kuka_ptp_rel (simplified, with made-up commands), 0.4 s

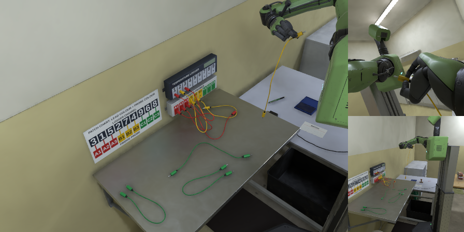R joints -17 99 108 100 127, 238 -274 509, -83 45 -33, 28 85 45, 2, tips 18 35 106, 19 57 108, 7 46 62, -10 44 55. Torso joints 919. Base. Camera 193 818 1030, 37 -67 -65, -91 -42 -8

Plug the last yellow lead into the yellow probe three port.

GRIP(0.0)
SET_base({forward 0.0, left 0.0, turn_left -5.52})
